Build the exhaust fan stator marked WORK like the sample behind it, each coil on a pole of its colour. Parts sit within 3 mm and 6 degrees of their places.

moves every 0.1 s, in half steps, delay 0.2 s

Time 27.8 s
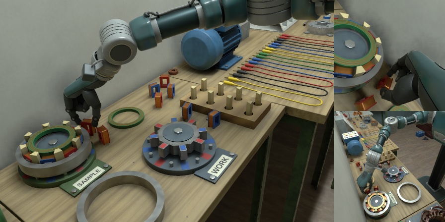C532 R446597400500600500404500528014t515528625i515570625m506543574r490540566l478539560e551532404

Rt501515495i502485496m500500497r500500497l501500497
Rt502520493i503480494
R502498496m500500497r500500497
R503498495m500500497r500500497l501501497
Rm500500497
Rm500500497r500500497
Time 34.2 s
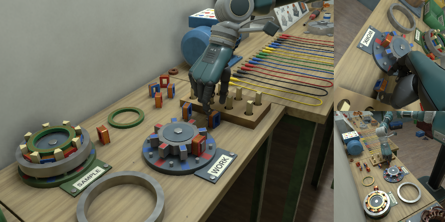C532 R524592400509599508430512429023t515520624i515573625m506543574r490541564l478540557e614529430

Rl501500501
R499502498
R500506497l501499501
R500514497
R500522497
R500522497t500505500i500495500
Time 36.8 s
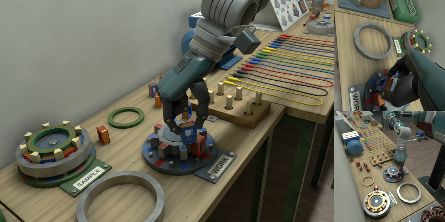C532 R505580364512599503403513480012t516527624i515566625m506543564r491541557l479540552e581518424

R499548496m500501499r500501499l500501499
R500526497
R500510497
hold
hold
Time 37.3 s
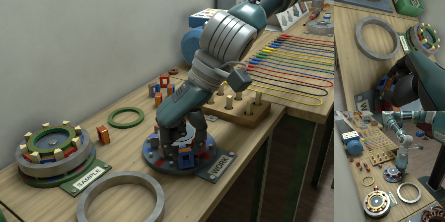C532 R504592359512599501402512487013t516527624i515566625m506545562r490542556l478541551e577526422

R500500500501500502500
R501502502501500504500
R501504502501500504500
R501504502501500504500
R499504506
R499502511
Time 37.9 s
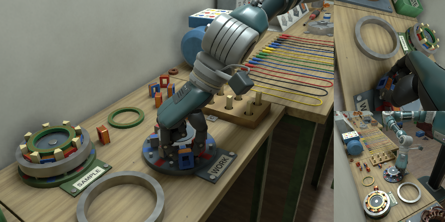C532 R504593360510599502401510487013t516527624i515566625m506545562r490542556l478542551e578527423

R498500517
R498498520
R498498520e512492506
R497498515e509494505
R498500507e507498502
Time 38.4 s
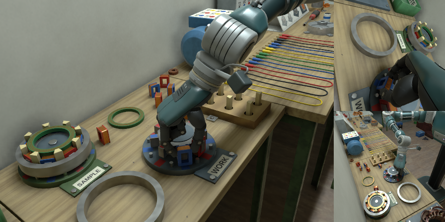C532 R503593364509600502401509487013t516527624i515566625m506545562r490542556l478542551e580527424

Re502500503
hold
hold
R502498499t501514496i502486496
R502494499t500505499i500495499
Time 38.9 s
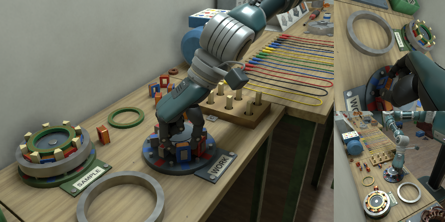C532 R503593366509600502401509487013t516527624i515566625m506545562r490542556l478542551e581526424

R500482500t500499500i500501500
R497464500501502502500t500499500i500501500
R487436506500510503500t500498500i500501500
R471424512500520503500t500499500m500499502r500499501l500499501
R441440529500540503500t499495500i500506500m500499506r500497503e472466487
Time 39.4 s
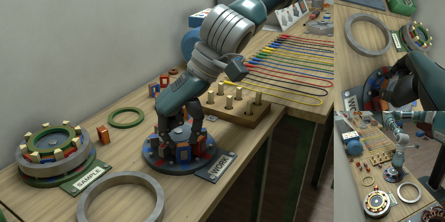C532 R502589366508600502401509488015t516526624i515567625m506545562r490542556l478542551e582524424

R414468543500556503500m500500507r500498506l501498505e447480475
R394490556501572504500m500500506l501499504e430496466
R383498562502578506500m500500506e420502456
R381504563503582508500m500499505r500500502l500500502e406508442
R383514562503580508500r500500502e403514432
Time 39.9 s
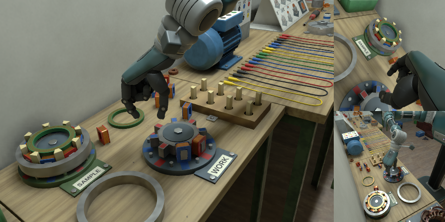C532 R484579377505600498405506531022t515521624i515573625m506544570r490540562l479540555e573518420

R400540551505570506500r500500502l500500502
R423562541505556506500r500500502l500500502
R453562524505534503500r500500502
R477544513502518503500r500500502l500500502
R492524503
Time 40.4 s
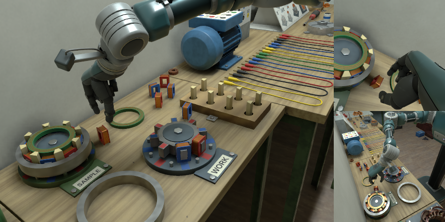C532 R458587390500600499438500578022t515521624i515573625m506543574r490540565l478540558e552523405

hold
hold
hold
R500504497502500499500
R500512497
R502520496
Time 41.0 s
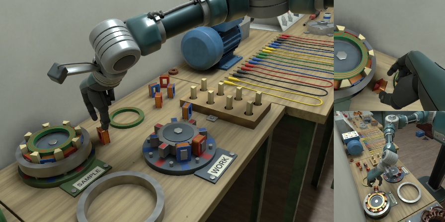C532 R457591391499600500441499581023t515521624i515573625m506543574r490540566l478540559e549527401

R502524496t500502500i500498500
R500522497t500504500i500495500
R500516497
R502508499t500503500i500495500
Rt500503500i500495500
